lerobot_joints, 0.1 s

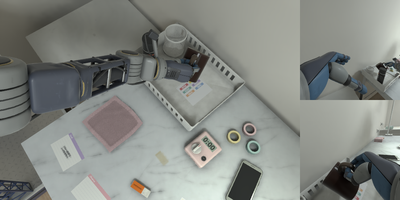R joints 71 66 48 105 5 -41 15, 765 -476 900, 81 19 -55, 27 -96 7, 0, tips 15 36 91, 16 43 92, 5 38 53, -8 36 48. L joints 29 23 12 132 -79 -65 85, 633 65 1068, 3 -88 -48, -96 10 -25, 81, tips 13 10 103, 18 -89 104, 3 -89 105, -11 -90 102. Torso joints 536. Camera 437 -685 1474, 24 31 -92, 79 -62 0
{"right_j1.pos": 71.0, "right_j2.pos": 66.2, "right_j3.pos": 48.4, "right_j4.pos": 104.6, "right_j5.pos": 5.1, "right_j6.pos": -41.5, "right_j7.pos": 14.8, "right_grip.pos": 0, "right_thumb_x.pos": 15.2, "right_thumb_y.pos": 36.0, "right_thumb_z.pos": 91.1, "right_index_x.pos": 16.1, "right_index_y.pos": 42.6, "right_index_z.pos": 91.8, "right_middle_x.pos": 5.3, "right_middle_y.pos": 37.7, "right_middle_z.pos": 53.2, "right_ring_x.pos": -8.3, "right_ring_y.pos": 35.9, "right_ring_z.pos": 47.9, "left_j1.pos": 28.9, "left_j2.pos": 23.0, "left_j3.pos": 11.6, "left_j4.pos": 131.6, "left_j5.pos": -78.9, "left_j6.pos": -65.1, "left_j7.pos": 84.6, "left_grip.pos": 100, "left_thumb_x.pos": 12.6, "left_thumb_y.pos": 10.3, "left_thumb_z.pos": 103.3, "left_index_x.pos": 17.8, "left_index_y.pos": -89.0, "left_index_z.pos": 104.3, "left_middle_x.pos": 3.3, "left_middle_y.pos": -89.5, "left_middle_z.pos": 105.3, "left_ring_x.pos": -10.6, "left_ring_y.pos": -90.1, "left_ring_z.pos": 102.1, "t1.pos": 535.9}

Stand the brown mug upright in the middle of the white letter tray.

{"right_j1.pos": 76.5, "right_j2.pos": 75.8, "right_j3.pos": 53.4, "right_j4.pos": 103.9, "right_j5.pos": -11.1, "right_j6.pos": -43.0, "right_j7.pos": 20.3, "right_grip.pos": 0, "right_thumb_x.pos": 18.1, "right_thumb_y.pos": 54.0, "right_thumb_z.pos": 78.1, "right_index_x.pos": 20.0, "right_index_y.pos": 26.6, "right_index_z.pos": 78.8, "right_middle_x.pos": 5.3, "right_middle_y.pos": 37.6, "right_middle_z.pos": 55.1, "right_ring_x.pos": -8.3, "right_ring_y.pos": 35.4, "right_ring_z.pos": 48.4, "left_j1.pos": 28.9, "left_j2.pos": 23.0, "left_j3.pos": 11.6, "left_j4.pos": 131.7, "left_j5.pos": -78.8, "left_j6.pos": -65.1, "left_j7.pos": 84.5, "left_grip.pos": 100, "left_thumb_x.pos": 12.6, "left_thumb_y.pos": 10.3, "left_thumb_z.pos": 103.3, "left_index_x.pos": 17.8, "left_index_y.pos": -89.0, "left_index_z.pos": 104.3, "left_middle_x.pos": 3.3, "left_middle_y.pos": -89.5, "left_middle_z.pos": 105.3, "left_ring_x.pos": -10.6, "left_ring_y.pos": -90.1, "left_ring_z.pos": 102.1, "t1.pos": 536.0}
